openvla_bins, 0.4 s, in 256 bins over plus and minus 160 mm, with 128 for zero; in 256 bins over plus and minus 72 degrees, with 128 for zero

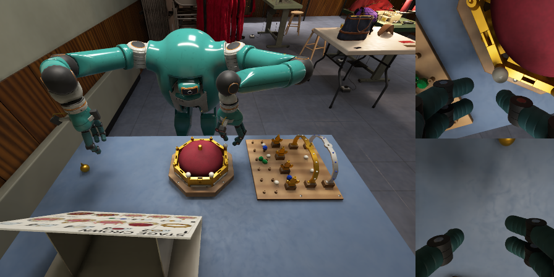R -374 18 640, 1 71 70, -27 -67 69, 40, tips 0 -29 146, 12 28 147, -12 28 147. L 88 2 711, 12 69 71, -89 -24 38, 21, tips 0 20 145, 12 -19 146, -12 -19 146. Base. Camera 1421, -2 -72 -70

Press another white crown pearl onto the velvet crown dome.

128 128 128 128 128 128 81 128 128 128 128 128 128 128 128 128 190 121 158 123 110 110 44 128 128 128 128 128 128 128 128 128 128 128 128
